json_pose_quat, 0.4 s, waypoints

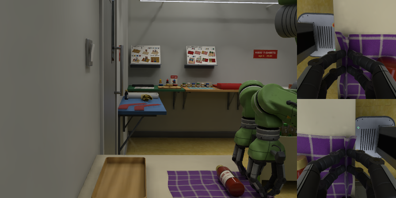R 260 -83 16, 0 0 -100, -100 -1 0, 0, tips 18 -8 147, 18 7 147, -18 7 147, -18 -9 147. L 261 56 16, 0 -1 -100, 100 1 0, 0, tips 18 7 148, 18 -8 147, -18 -8 148, -18 8 148. Base. Camera 592 873 372, -1 -99 -12, -100 1 1
{"right": {"position": [0.260, -0.083, 0.016], "rotation": [0.000, -0.711, 0.704, 0.001], "gripper": 0.000, "thumb": [0.018, -0.008, 0.147], "index": [0.018, 0.007, 0.147], "middle": [-0.018, 0.007, 0.147], "ring": [-0.018, -0.009, 0.147]}, "left": {"position": [0.261, 0.056, 0.016], "rotation": [0.001, 0.705, 0.710, -0.003], "gripper": 0.000, "thumb": [0.018, 0.007, 0.148], "index": [0.018, -0.008, 0.147], "middle": [-0.018, -0.008, 0.148], "ring": [-0.018, 0.008, 0.148]}, "base": [0.000, 0.000, 0.000]}

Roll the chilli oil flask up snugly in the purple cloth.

{"right": {"position": [0.267, -0.083, 0.026], "rotation": [-0.001, -0.712, 0.702, 0.001], "thumb": [0.018, 0.005, 0.140], "index": [0.018, -0.012, 0.137], "middle": [-0.018, -0.012, 0.137], "ring": [-0.018, 0.012, 0.138]}, "left": {"position": [0.267, 0.057, 0.026], "rotation": [-0.002, 0.702, 0.713, 0.000], "thumb": [0.018, -0.007, 0.141], "index": [0.018, 0.012, 0.138], "middle": [-0.018, 0.012, 0.138], "ring": [-0.018, -0.014, 0.138]}}
